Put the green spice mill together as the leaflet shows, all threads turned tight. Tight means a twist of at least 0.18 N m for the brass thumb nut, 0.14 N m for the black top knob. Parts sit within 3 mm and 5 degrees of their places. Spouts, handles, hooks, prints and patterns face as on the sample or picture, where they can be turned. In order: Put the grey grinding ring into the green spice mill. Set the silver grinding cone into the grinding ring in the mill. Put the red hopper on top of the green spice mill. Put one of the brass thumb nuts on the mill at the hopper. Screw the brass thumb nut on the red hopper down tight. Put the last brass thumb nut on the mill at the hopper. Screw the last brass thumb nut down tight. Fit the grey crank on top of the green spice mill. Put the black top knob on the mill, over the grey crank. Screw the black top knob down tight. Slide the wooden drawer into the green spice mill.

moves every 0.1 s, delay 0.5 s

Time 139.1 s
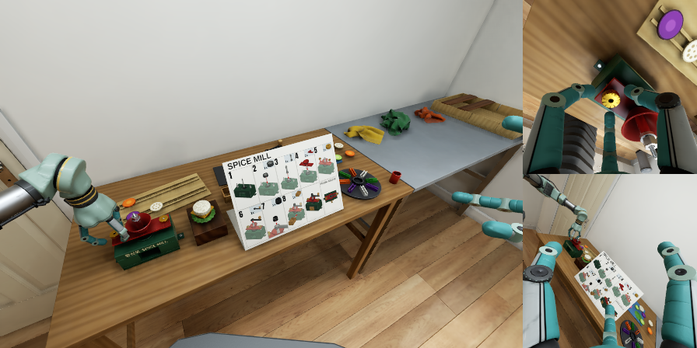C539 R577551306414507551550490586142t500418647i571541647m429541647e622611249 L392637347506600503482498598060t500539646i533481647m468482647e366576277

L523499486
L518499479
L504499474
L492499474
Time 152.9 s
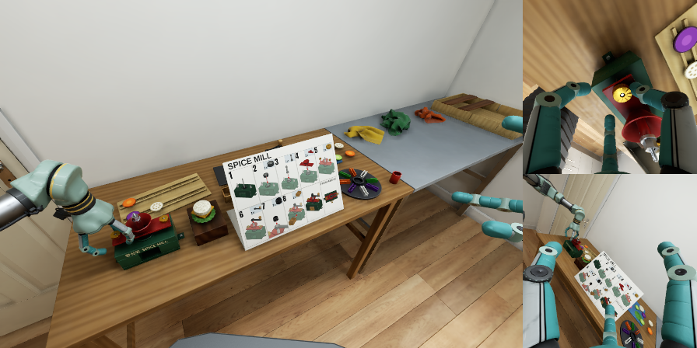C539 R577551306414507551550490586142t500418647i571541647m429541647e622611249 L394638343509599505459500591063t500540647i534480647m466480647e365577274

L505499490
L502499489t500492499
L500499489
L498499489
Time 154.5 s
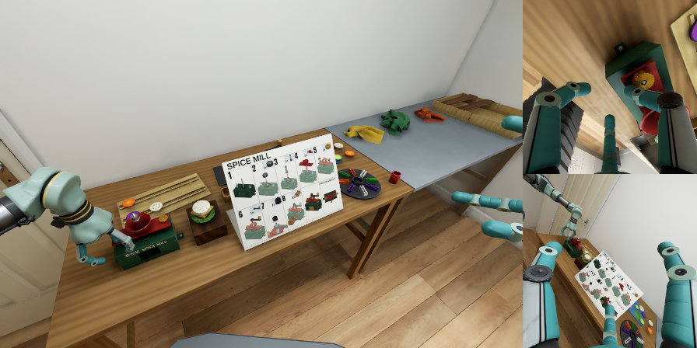C539 R577552307414507551550490586142t500418647i571541647m429541647e622611250 L396638336510599504460500592058t500533646i534480647m466480647e361575269

L489500505t500515502
L489500507t500516503
L490500509t500518503
L491500511t500519503
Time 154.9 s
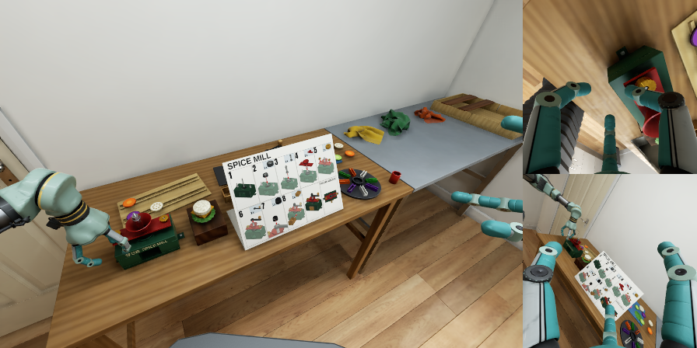C539 R577552307414507551550490586142t500418647i571541647m429541647e622611250 L394638336510599504460500592058t500533645i534480647m466480647e361575268

L492500512t500522503
L499500500500500500500t500525503
Lt500528503
Lt500530503
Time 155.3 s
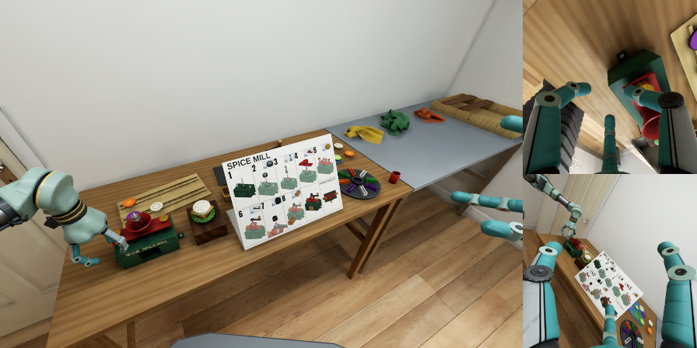C539 R577552307414507551550490586142t500418647i571541647m429541647e622611251 L392638337510599504460501591057t500531645i534480647m466480647e361575269

Lt500527502
Lt500527502
Lt500527502
Lt500527502
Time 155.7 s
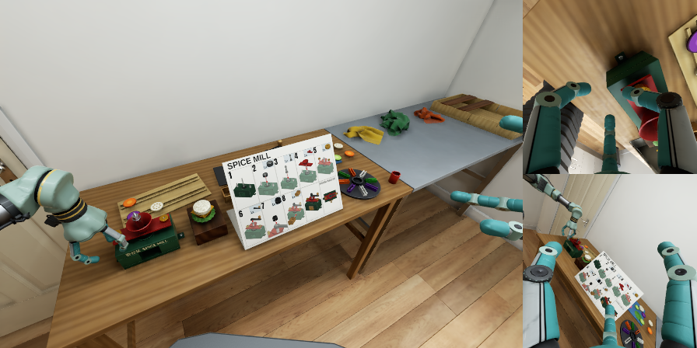C539 R577552307414507551550490586142t500418647i571541647m429541647e622611251 L392638336510599503460501591059t500534645i534480647m466480647e361575270

L497499506t500508503i496503500m505503500
L496493504t500500501
L496486505501503500500t500497501i496503500m505503500
L497482511501510502500t500497500i496502500m504502500
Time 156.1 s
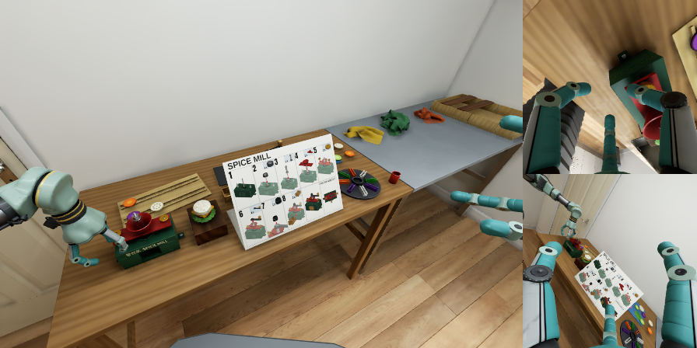C539 R577552307414507551550490586142t500418647i571541647m429541647e622611251 L393638336510599503459501591061t500537646i534480647m466480647e361574269

L498483519501519504500t500497500i495502499m505503499
L498490528501525506500t500490497i487507496m514508495
L496496532501525506500t500483494i480512492m521512491
L496503528501517505500t500502501i502499501m497498501
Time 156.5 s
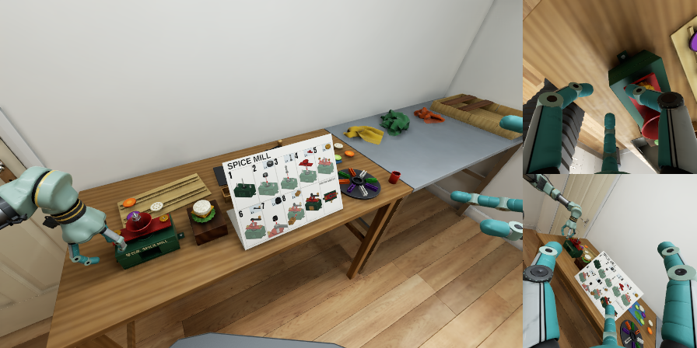C539 R577552307414507551550490586142t500418647i571541647m429541647e622611250 L392636336510599503460502592052t500532646i530483646m471483647e361574268

L497508518
L498512508
L499512502
hold
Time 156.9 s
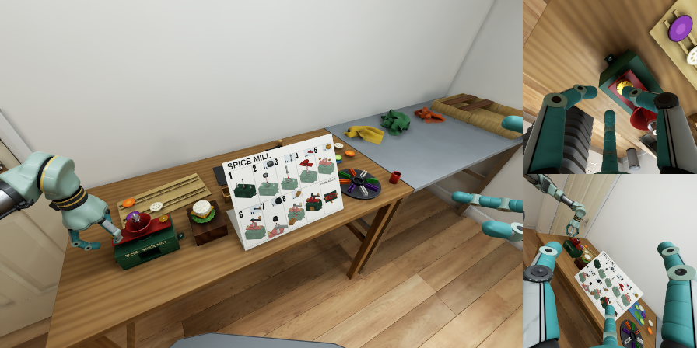C539 R577551307414507551550490586142t500418647i571541647m429541647e622611250 L391633344505600502484499599027t500523644i519489643m483490643e365574276

Lt500501500
hold
hold
hold
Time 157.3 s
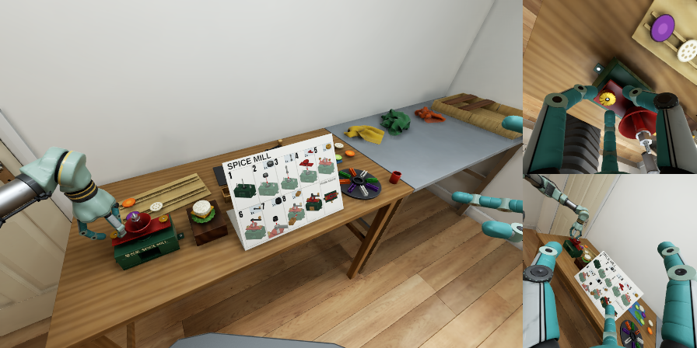C539 R577551306414507551550490586142t500418647i571541647m429541647e622611249 L390636349503600502491498600045t500530647i526485646m474485646e367576280

L500499499
L501498499
hold
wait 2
L501500497t500495500i496502500m504503500
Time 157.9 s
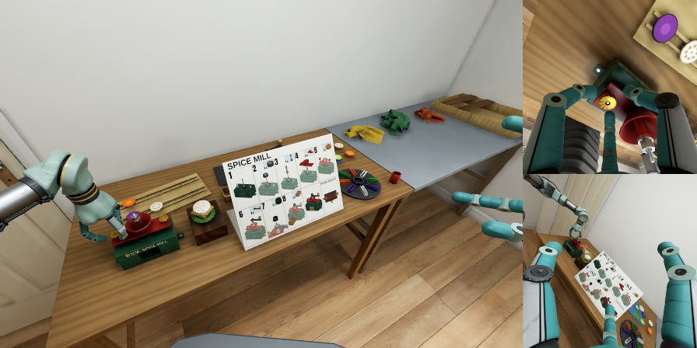C539 R577551306414507551550490586142t500418647i571541647m429541647e622611249 L390637349503600502491498600046t500531647i527485646m473484647e368576280

L502501495499498500500
L501501495499496500500t500495500i496502500m504503500
L501500497499493500500t500495500i496502500m504502500
L500499498500493499500t500495500i496502500m504502500
L500499499500493499500t500495500i496502500m504502500
Lt500495500i496502500m504502500
Lt500495500i496502500m504502500
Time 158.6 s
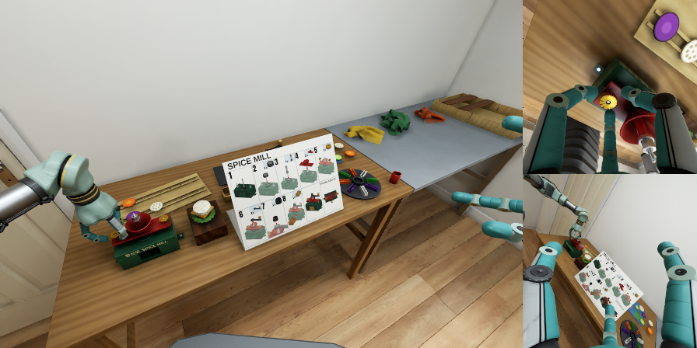C539 R577551306414507551550490586142t500418647i571541647m429541647e622611249 L391638348503600501489499599038t500526647i523486646m477487647e367576280

Lt500495500i496503500m504502500
Lt500500499i496503500m501500500
Lt500498499i499501500m502501499
L501499498500501500500t500486493i485509491m516510491
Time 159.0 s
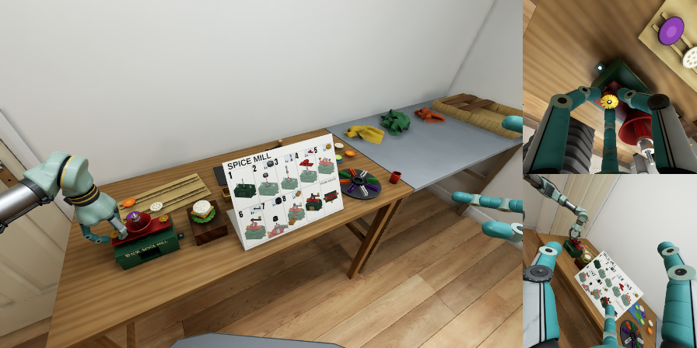C539 R577551306414507551550490586142t500418647i571541647m429541647e622611249 L391638348504600501481499598027t500520647i519489646m481489647e367577280

L501499499500505501500t500477488i475515483m527516482
L501498499501510501500t500476487i474515481m528516481
L500498499501513500500i475514483m527515482
L500498498501515500500t500478488i474515482
L500498498500515500500i474517481m528514481
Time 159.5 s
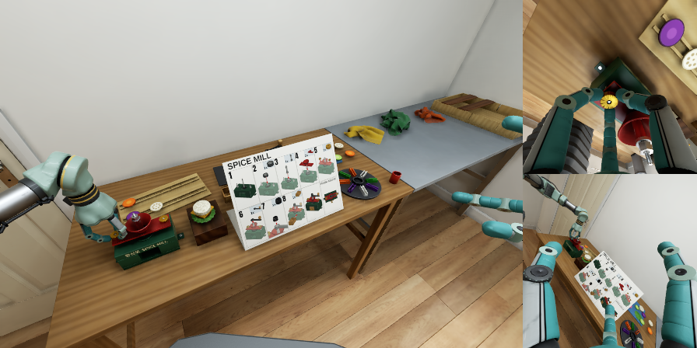C539 R577551306414507551550490586142t500418647i571541647m429541647e622611249 L391638348504600501481499598023t500519647i517490647m483490647e367577280

L500498498500515500500t500477487
L500498498500515500500i474519480m530512480
L500497498501515500500t500474484i472521476m534513476
L500497498501515500500t500472482i469524473m537514473
